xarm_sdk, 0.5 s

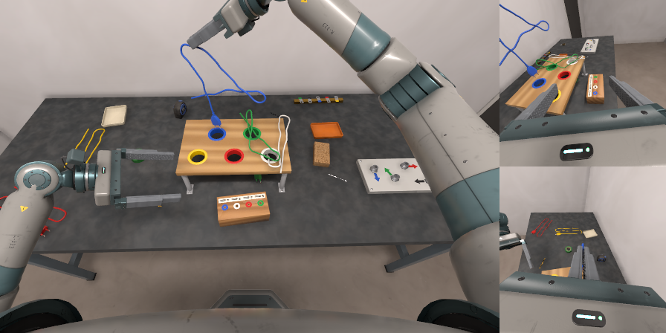R 716 142 465, 22 80 -56, 96 -26 0, 4. L 451 207 246, 28 -87 -41, -95 -31 0, 128. Base. Head 0 54. Camera 128 2 743, 58 0 -82, 0 -100 0
right.set_servo_cartesian([715.9, 142.2, 465.0, -180.0, -55.9, 74.8])
right.set_gripper_position(24)
left.set_servo_cartesian([450.8, 207.5, 245.6, -179.8, -66.0, -72.1])
left.set_gripper_position(850)
base.move(0.0, 0.0, 0.0)
head.move(0.0, 54.5)

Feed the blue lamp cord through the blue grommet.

right.set_servo_cartesian([715.9, 142.1, 465.1, -180.0, -55.9, 74.8])
right.set_gripper_position(0)
left.set_servo_cartesian([450.8, 207.6, 245.5, -179.7, -65.9, -72.1])
base.move(0.1, -0.2, 0.0)
head.move(0.0, 54.3)
